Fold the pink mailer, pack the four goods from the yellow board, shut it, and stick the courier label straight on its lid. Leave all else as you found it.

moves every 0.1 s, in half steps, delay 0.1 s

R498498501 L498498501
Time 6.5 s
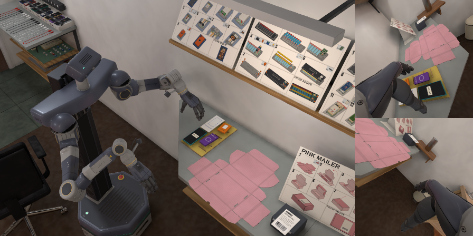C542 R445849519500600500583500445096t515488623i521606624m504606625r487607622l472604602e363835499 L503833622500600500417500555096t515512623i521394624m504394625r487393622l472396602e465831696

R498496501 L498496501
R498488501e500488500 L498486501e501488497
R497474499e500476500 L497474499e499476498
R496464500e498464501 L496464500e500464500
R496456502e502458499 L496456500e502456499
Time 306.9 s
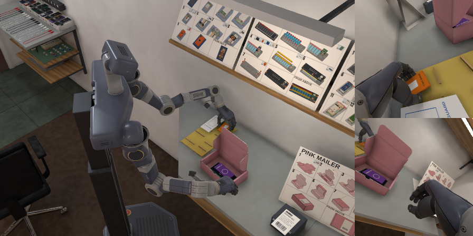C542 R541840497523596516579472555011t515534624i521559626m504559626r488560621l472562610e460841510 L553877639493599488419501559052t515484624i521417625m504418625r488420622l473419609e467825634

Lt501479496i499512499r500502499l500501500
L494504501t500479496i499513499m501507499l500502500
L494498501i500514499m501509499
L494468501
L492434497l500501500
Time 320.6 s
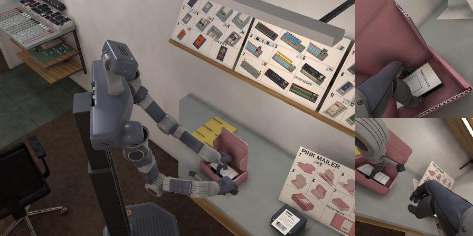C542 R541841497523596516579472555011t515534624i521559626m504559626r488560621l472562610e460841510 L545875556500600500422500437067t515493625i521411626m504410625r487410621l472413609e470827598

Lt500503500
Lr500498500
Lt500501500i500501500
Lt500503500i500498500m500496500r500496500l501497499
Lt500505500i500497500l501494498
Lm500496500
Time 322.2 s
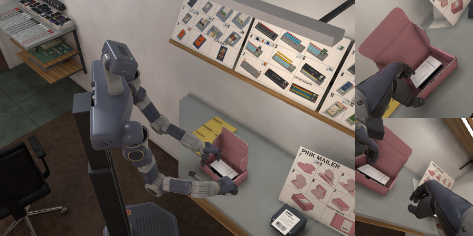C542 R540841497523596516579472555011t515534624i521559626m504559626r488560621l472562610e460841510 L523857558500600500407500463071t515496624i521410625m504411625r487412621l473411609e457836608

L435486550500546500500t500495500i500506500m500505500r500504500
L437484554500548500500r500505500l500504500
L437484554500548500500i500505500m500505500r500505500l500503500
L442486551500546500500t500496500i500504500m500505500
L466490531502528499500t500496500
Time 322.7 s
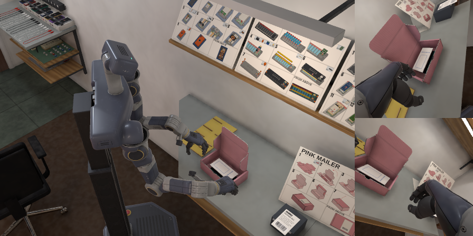C542 R540840497523596516579472555011t515534624i521559626m504559626r488560621l472562610e460841510 L506853572500600499400500506058t515491624i521418625m504418625r487419621l473417609e424843611

L489496510t500499500i500501500m500501500
L499502503501502502500t500494500i500503500m500501500
L501502502t500498500i500501500
Lt500494500i500503500m500502500
Lt500501500i500499500m499500500
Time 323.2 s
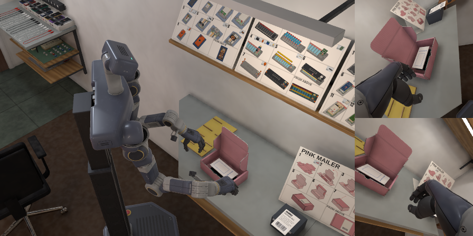C542 R541841497523596516579472555011t515534624i521559626m504559626r488560621l472562610e460841510 L505852573500600500401500511050t515486624i521421625m504420625r487419621l473417609e422843611

Lm500499500 B499494505
Lm500499500 B497484515
B495474526
B494464535
B493455543
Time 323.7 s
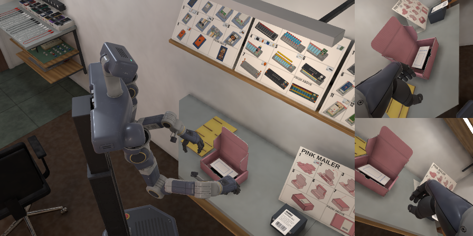C542 R544840497522596517575473561011t515534624i521559626m504559626r488560621l472562610e463841503 L503852570500600499400500504052t515487624i521420625m504420625r487419621l473417609e418843600

B493449550
B492444555
B492441559
B492439560
B492440559
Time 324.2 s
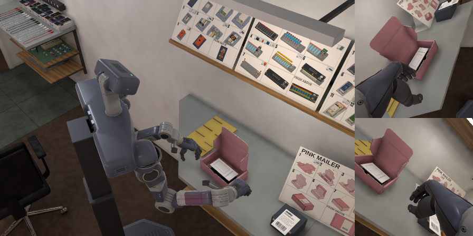C542 R556840493517596521560472575011t515534624i521559626m504559626r488560621l472562610e475841483 L500852556500600500402500482052t515487624i521420625m504420625r487419621l473417609e410843568

B492443556
B492448551
B493454545
B494462538
B495471528
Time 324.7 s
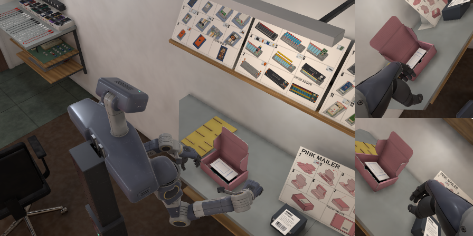C542 R567841493513596524545472585011t515534624i521559626m504559626r488560621l472562610e489841467 L500852544500600500407500464052t515487624i521420625m504420625r487419621l473417609e409843539

B497482518
B499493508
hold
hold
hold
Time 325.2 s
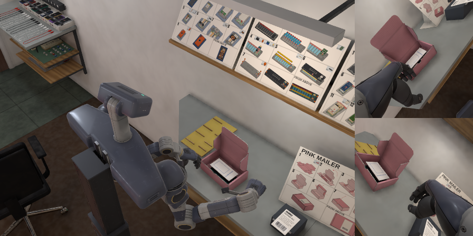C542 R568840494512596524542473587011t515534624i521559626m504559626r488560621l472562610e492841465 L500852543500600499408500461052t515487624i521420625m504420625r487419621l473417609e410843534

hold
hold
hold
hold
hold
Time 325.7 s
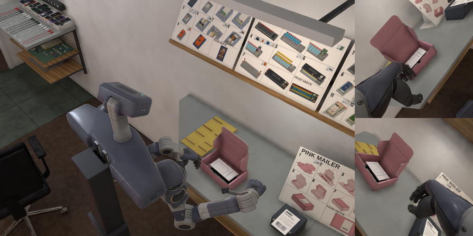C542 R569841493512596525542472586011t515534624i521559626m504559626r488560621l472562610e492841465 L500852542500600500408500461052t515487624i521420625m504420625r487419621l473417609e410843535

R472480544496506502500 L501500550498512496500
R449462585494514505500 L506502599496522495500t500504500i500496500m500496500r500496500l500496500
R440456603494516505500 L506502616495524494500
R441456605494516505500t500498500i500503500m500503500r500503500l500503500 L506500618497526493500i500496500r500496500
R442456602494516505500 L512502616497526493500t500503500i500497500m500497500r500496500l500498500
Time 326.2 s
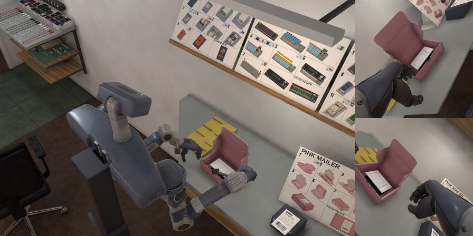C542 R558833511511598519551478583011t515534624i521559626m504560626r488560621l472562610e488841465 L502853562503600496403502476058t515490624i521417625m504416625r487416621l473413609e412843536

R441456600494516505500 L523502611497526493500t500504500i500496500m500496500r500496500l500497499
R442456598494516505500 L546504595497528493500t500506500i500494500m500494500r500494500l500497499
R444456599494516505500t500496500i500504500m500504500r500504500l500504500 L572506579497528493500t500505500l500496499
R453456603494516505500e509464586 L588506567497526493500l500498500
R470460607494516507500t500498500i500502500m500502500r500502500l500502500e508454593 L589506554497522493500l500499500
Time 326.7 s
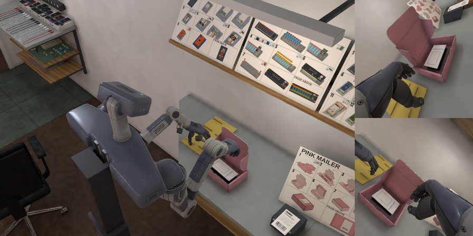C542 R542820542508599510566487574021t515529624i521565625m504565626r488566621l472568610e491835484 L517855591507599491400508504072t515496625i521410625m504410625r487409621l473408608e427836563

R505466606494516507500 L556504529497512495500l500499500
R540474600494518505500t500499500i500501500r500501500 L518500505
R561476598494516505500i500501500r500501500
R563480588495514504500m500501500 L498498492502500499500
R540488552498510501500l500501500
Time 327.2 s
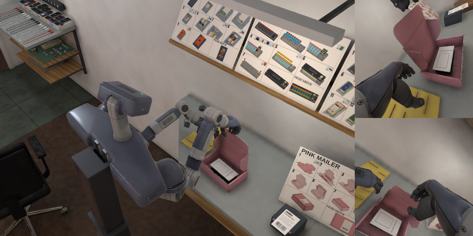C542 R551813570503600502577496564023t515528624i521566626m504565626r488567621l472568610e498817506 L525855595509599489401510510072t515497625i521409625m504410625r487409621l473408608e432832568

R516498515
R505500496502500499500
hold
hold
hold
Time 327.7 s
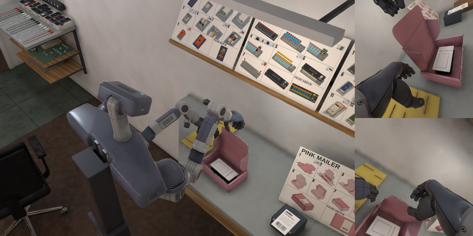C542 R553813573503600502578496563023t515528624i521566626m504566626r488567621l472569610e499815508 L525855595509599489401510510072t515497625i521409625m504410625r487409621l473408608e432832568

R501502497 L501500497
R503502497 L500498496
hold
hold
hold
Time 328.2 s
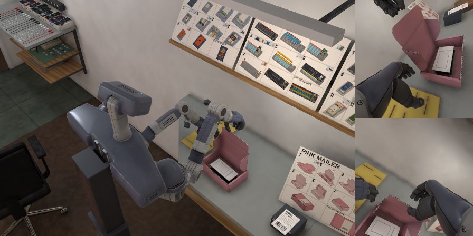C542 R553813573503600502578496563023t515528624i521566626m504566626r488567621l472569610e500815507 L525855595509599489401510510072t515497625i521409625m504410625r487409621l473408608e432832568

R498518496
R498536496499500503500t500502500i500497500m500497500r500497500l500497500
R499544498497500503500t500504499i500497499m500498499
R501540497t500503500i500496500m500496500l500496500
R501524497t500502500i500499500m500499500r500497500
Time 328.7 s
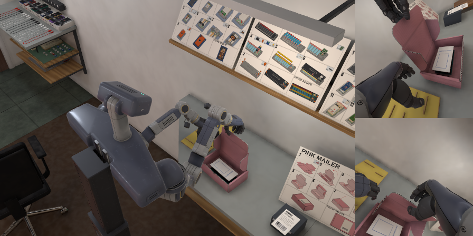C542 R553821572502600501578498563018t515530624i521563625m504564625r488564621l472566610e499818505 L525855595509599489401510510072t515497625i521409625m504410625r487409621l473408608e432832568

R499506498t501505499i500497500m500499500
Rt500499500i500499500
Rt500503499i500497499m500498499
Rt500499501i500499500m500498500
Rt500501500m500499500
Rt500505499i500497500m500499500
Rt500501500i501500500m500500501r500498500l500497500
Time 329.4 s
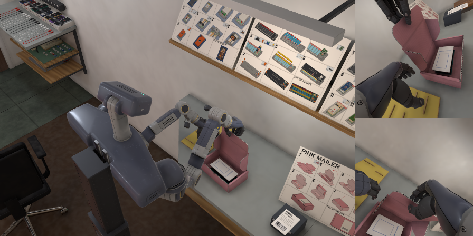C542 R553823573502600501578498563013t515533624i521560625m504561625r488562621l472564610e498819504 L525855595509599489401510510072t515497625i521409625m504410625r487409621l473408608e432832568

Rt500504499i500498499m500499500
Rt500497501i500501500m500501500r500498500
Rt500502500i500498500m500499500
Rt500506498i500496499m500498499
hold
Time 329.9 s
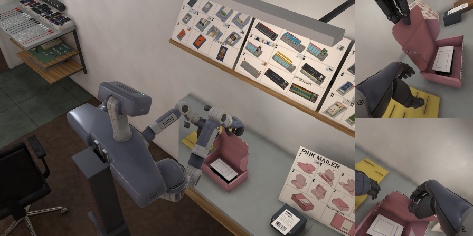C542 R553823573502600501578498563007t515537623i521557625m504560625r488559621l472561610e498819504 L525855595509599489401510510072t515497625i521409625m504410625r487409621l473408608e432832568

Rt500498501i500501501m500499500r500498500l501498500
Rt500500501i500501500r500495500l501495500
Rt501504499i500498499m500499500r500498500l500497500
Rt501507498i500496499m500498499l500500499
Rt500498501i500500501m500498500
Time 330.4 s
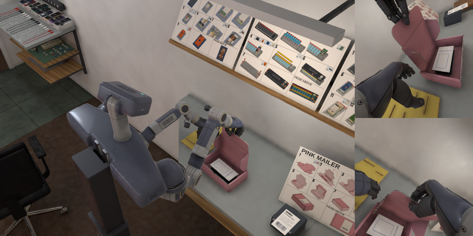C542 R553823573502600501578498563002t516540623i521556624m504558625r488557621l472558609e498819504 L525855595509599489401510510072t515497625i521409625m504410625r487409621l473408608e432832568

Rt500498501i500502501m500500501r500498500l500499500
Rt500503499i499500499m500500501
Rt500508498i499497499m500498499r500501500l500501500
Rr500497500l500497500
Rr500498499
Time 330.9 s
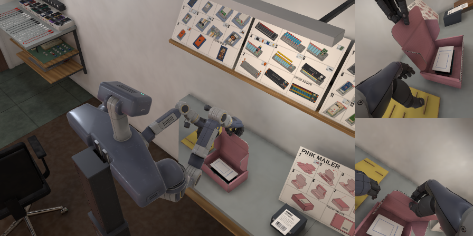C542 R553823573502600501578498563000t515541623i520556625m504557625r488556622l472558609e498819504 L525855595509599489401510510072t515497625i521409625m504410625r487409621l473408608e432832568

R495500494504500498500i500496499
R476504478516500482500t501506498m500498500r500497499
R455508461529500462500r500499499
R442516452535500453500t501507498
R444522451539502451500r501498500
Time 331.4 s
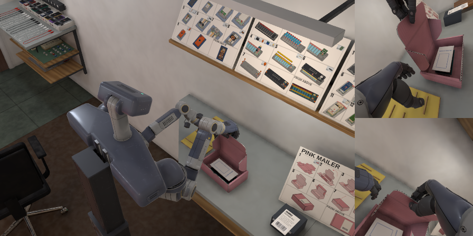C542 R546824567525595519574468560000t515541623i520555625m504556625r487556621l472556610e489834487 L525855595509599489401510510072t515497625i521409625m504410625r487409621l473408608e432832568

R448528454541502450500r501499500
R453534456539502451500l501498499
R459534464535500457500r500498499
R465532472531498462500
R468532473528500465500 L505500497498502501500t500503500i500497500m500497500r500498500l500497499
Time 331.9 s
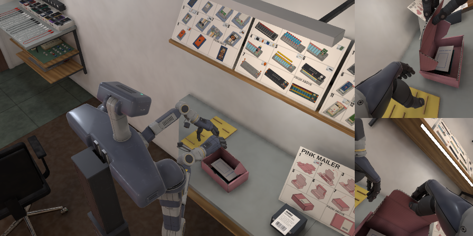C542 R536830558560564547550423540000t516541623i521556625m504556625r488555622l473556609e479843448 L525855595509599489401510510072t515497625i521409625m504410625r487409621l473408608e432832568

R467536476524500471500 L526508494495508503500
R470538479519498478500l500498500 L548516493489512505500t500504500i500496500m500496500r500496500l500496498
R476540481513498485500 L560522492485514507500t500503500i500497500m500497500r500496500l500497499
R482540484507500492500 L560528487487514506500
R490528492i500496498l500497499 L545546468493510503500l499497499
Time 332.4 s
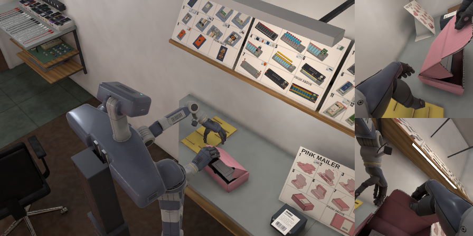C542 R529839552570545556534410528000t516542623i521556625m504556625r488555622l473556610e479841437 L537860593502598478402507520082t515502624i521405625m504405625r487404622l473405607e445823575

R497512497502500499500i500495498l499498499 L525560453496504500500
L507542464
L500512487
hold
L497500497
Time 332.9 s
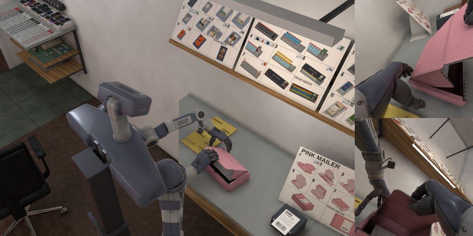C542 R528840552570544556534410528000t516542623i521556625m504556625r488555621l472555609e479841437 L541869586502597476403507521083t515502624i520403625m504405625r487404621l472403606e447824572

Rt500507497i500494498m500498499r500499500l500499500 L501500497500502500500i502502501
Rt500508497 L513500499500512500500i502503501
L525500497502522499500
Rr500498499 L521502488501518497500i501502500
L509502481501510497500i500500499
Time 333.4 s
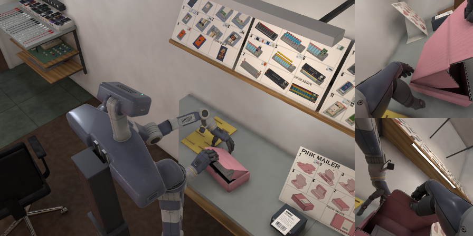C542 R528841552570544556534410528000t516542623i521556625m504556625r487555622l472555609e479841437 L545869585500597476406508532082t515502624i522405626m504405625r487404621l472403606e453819573

R500504500500508500500 L501502484i499499500
R501506502500516500500 L498500492i499499500
R506508504501512502500 Li500499500
R510510507
R510508502500502500500l501497499 Li501502500
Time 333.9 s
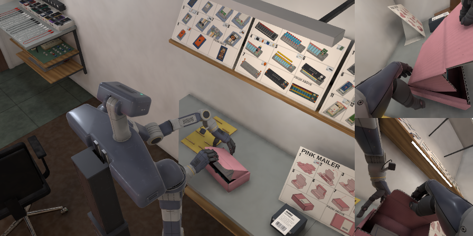C542 R529841553574544551536410525000t515542623i521555625m504556625r487555622l471556610e480842441 L545870584500597477406508533084t515502624i519401625m504405625r487404621l472403606e453819573

Li502504501
hold
R506506499 Li503505501
Rt501511496i499492497m500497499
Rt502520491i499487495m500495498r501497499l501497499 Li503506501
Rt503526487i499484493m501493497r501496499
R508508498503502497500 Li503506501
R509510500506504493500 Li503507502
R510512502507504492500l501497499 L496500495
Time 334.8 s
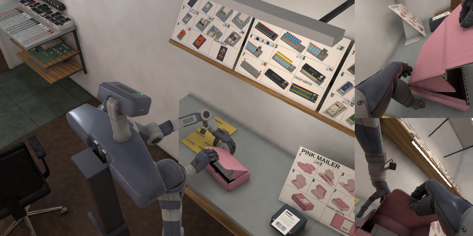C542 R529842553575541551533409524000t516543623i523555625m505555625r488555622l472556609e480842442 L545870584500597477406508533084t515502624i520402625m504405625r487404621l472403606e453819573

R510514502507502492500 L496500495i503508502
R512514503507502492500 L493500494
R513514505507504492500 Li504509501
R513516505506504493500i497486494l501497499
R513516505506502493500 Li505511501
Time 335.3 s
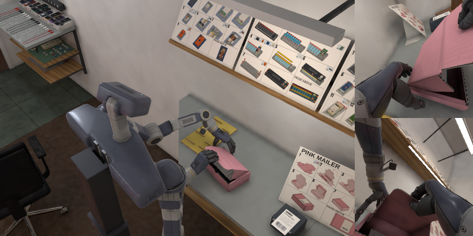C542 R529842553580531552525405517000t516543623i523555625m505555625r488555622l472556610e480842444 L545870584501597477406508532084t515502624i519401625m504405625r487404621l472403606e453820573

L492500493
R515514504 Li505512502
Li505513502
hold
L495500494i506515502
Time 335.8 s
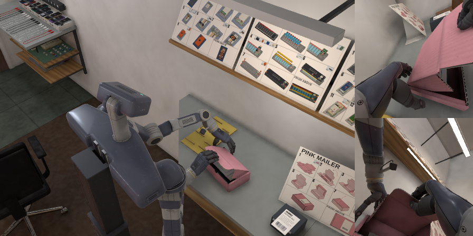C542 R530842553581527553522404516000t515544622i521555625m505556625r488556622l472557610e480842445 L545870584501597477406508532084t515502624i519400624m504405625r487404621l472403606e452820573

L495500494498506501500
Li506516502
L492500493
Li506517502
R515514504501502502500
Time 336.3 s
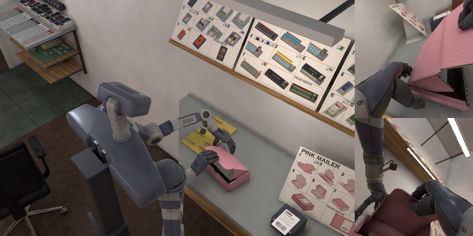C542 R530842554581527553522404516000t515544622i521555625m505556625r488556622l472557610e480842445 L545870584500597477406508532084t515502624i520401625m504405625r487404621l472403606e453820573

R515516504t503523489i499486494l501497499 Li506518502
R516518506500500500500
R518518505500500500500 Li505518502
R518518505501502502500 Li505519502
R516518506501502502500
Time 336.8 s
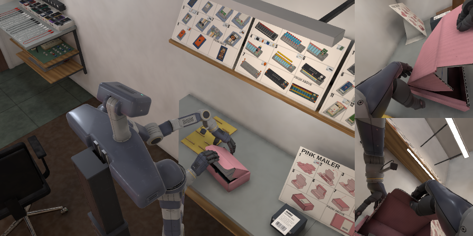C542 R530843554581525553520403514000t516544622i522556625m505557625r488556622l472556609e480842446 L545870584501597477405508532083t515502624i521402625m504405625r487404621l472403606e453820573

R516516506501500502500
R513514505501500502500 Li505517501
hold
Ri498487495
Li504515501
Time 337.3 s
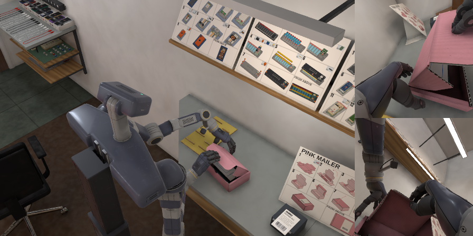C542 R532844555582523553519403513000t516543623i522556625m505557625r488556622l473554609e480843447 L545869584501597477406508532081t515502624i522407626m504405625r487404621l472403606e453820573

hold
Li504513501
Li504512501
Rt502518492i499490496m500493497r500497499
R507516501497498503500t501506498i499496499m500498499r500499500 Li504511501
Rt500499500i500501500m500501500r500501500l500501500
R507516501496498506500t500498500i500502500m500502500r500502500l500503500 Li503511501
R505516502496496506500t500500499i500500499m501500500r500501500l500501500 Li503510501
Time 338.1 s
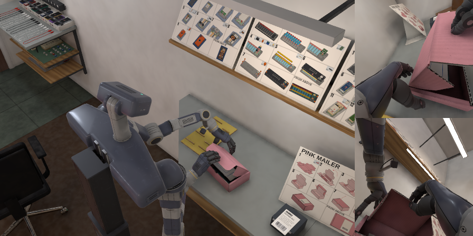C542 R532845555581523554519403513004t515540624i522558625m505559625r487557622l473555609e480842447 L545869584501597477406508532081t515502624i522407626m504405625r487404621l472403606e453820573

R503516501496496506500t500500499i500500499m501500500r500501500l500502500 Li503509501
R503520501495498509500t500496500i500503500m500503500r500505500l500505500 Li503508501
R503524501493500510500t500489500i500508500m499507499r500510500l500509500
R503524501493500510500m499504499r501508499l500508500 Li503507501
R503524501493500510500t500487500i499510500m498507499r500509499l500510500
